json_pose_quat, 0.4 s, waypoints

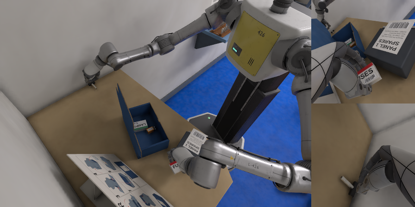R 842 -344 64, 14 -38 -91, 94 35 0, 0, tips 19 46 123, 19 58 124, 7 47 74, -11 45 66. L 572 305 78, 0 0 -100, -10 99 0, 40, tips 14 -23 134, 25 -79 135, 7 -79 135, -12 -80 132. Base. Camera 799 522 814, -26 -59 -77, -93 36 4
{"right": {"position": [0.842, -0.344, 0.064], "rotation": [0.172, 0.558, 0.803, -0.120], "gripper": 0.000, "thumb": [0.019, 0.046, 0.123], "index": [0.019, 0.058, 0.124], "middle": [0.007, 0.047, 0.074], "ring": [-0.011, 0.045, 0.066]}, "left": {"position": [0.572, 0.305, 0.078], "rotation": [0.000, -0.050, 0.999, -0.001], "gripper": 0.040, "thumb": [0.014, -0.023, 0.134], "index": [0.025, -0.079, 0.135], "middle": [0.007, -0.079, 0.135], "ring": [-0.012, -0.080, 0.132]}, "base": [0.000, 0.000, 0.000]}

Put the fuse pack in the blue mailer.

{"right": {"position": [0.845, -0.353, 0.042], "rotation": [0.157, 0.560, 0.806, -0.109], "thumb": [0.017, 0.038, 0.122], "index": [0.018, 0.063, 0.124], "middle": [0.006, 0.048, 0.078], "ring": [-0.011, 0.044, 0.071]}, "left": {"position": [0.572, 0.304, 0.078], "gripper": 0.025, "thumb": [0.014, -0.034, 0.132], "index": [0.025, -0.072, 0.134], "middle": [0.007, -0.076, 0.135], "ring": [-0.012, -0.077, 0.131]}}
